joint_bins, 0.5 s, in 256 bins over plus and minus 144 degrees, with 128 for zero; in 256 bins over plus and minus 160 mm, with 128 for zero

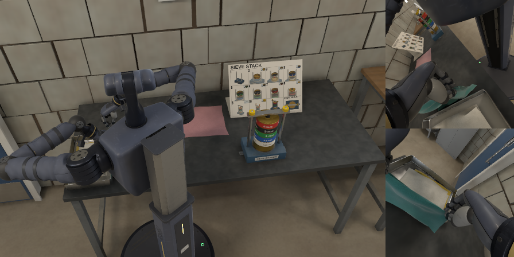R joints 82 49 -91 121 68 -51 22, 459 -75 153, 1 1 -100, 57 82 2, 0, tips 17 44 122, 24 56 126, 5 51 124, -10 43 56, -22 41 51. L joints 75 40 -86 128 102 -63 -43, 288 31 154, -1 -2 -100, 56 83 -2, 0, tips 15 -28 123, 20 -44 123, 5 -42 123, -10 -43 56, -22 -42 51. Torso joints 663. Base. Camera -784 448 1324, 55 -47 -69, -67 -74 -3

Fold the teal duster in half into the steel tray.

128 121 128 122 127 127 129 0 128 128 128 128 128 128 128 128 128 128 128 128 128 128 128 127 133 129 125 132 125 120 0 128 128 128 128 128 128 128 128 128 128 128 128 128 128 128 128 128 128 128
